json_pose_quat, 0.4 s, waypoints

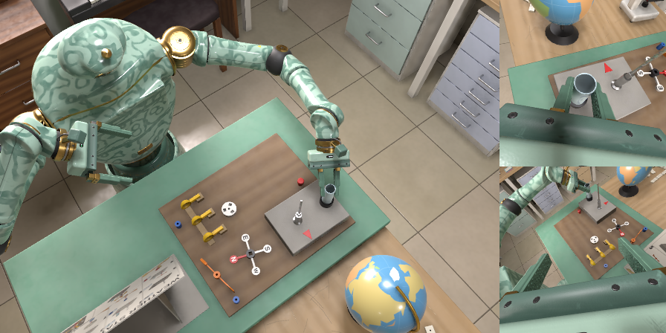R 415 -84 387, 38 67 -64, 85 -52 -4, 110. L 716 323 122, 63 -44 -63, -58 -81 -1, 29. Camera 961 -114 1201, -37 26 -89, 62 78 -4
{"right": {"position": [0.415, -0.084, 0.387], "rotation": [0.226, -0.793, -0.436, -0.362], "gripper": 0.110}, "left": {"position": [0.716, 0.323, 0.122], "rotation": [0.126, 0.860, -0.278, 0.409], "gripper": 0.029}}

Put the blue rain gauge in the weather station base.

{"left": {"position": [0.716, 0.322, 0.120], "rotation": [0.128, 0.860, -0.279, 0.407], "gripper": 0.020}}
